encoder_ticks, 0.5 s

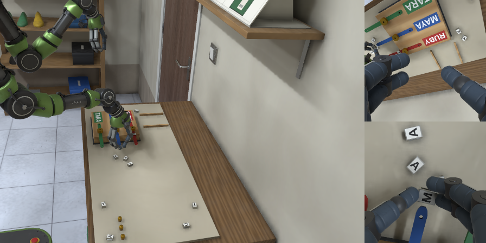R joints -29 20 63 -21 -49 -166, 583 -6 74, 1 -22 -97, -94 -32 7, 12, tips 0 -16 145, 12 10 145, -12 18 147. L joints 17 16 124 -12 -105 -140, 532 346 389, 18 -23 -96, 53 84 -11, 35, tips 0 27 145, 12 -25 147, -12 -26 146. Torso joints 839. Base. Camera 421 -1261 957, 28 82 -51, 96 -27 10
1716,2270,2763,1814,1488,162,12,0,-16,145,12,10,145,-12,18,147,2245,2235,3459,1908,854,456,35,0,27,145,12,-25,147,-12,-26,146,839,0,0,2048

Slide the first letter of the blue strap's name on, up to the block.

1716,2271,2760,1817,1490,156,1,0,-13,145,12,13,146,-12,11,145,2245,2235,3459,1908,854,456,35,0,26,145,12,-26,147,-12,-26,147,839,0,0,2048
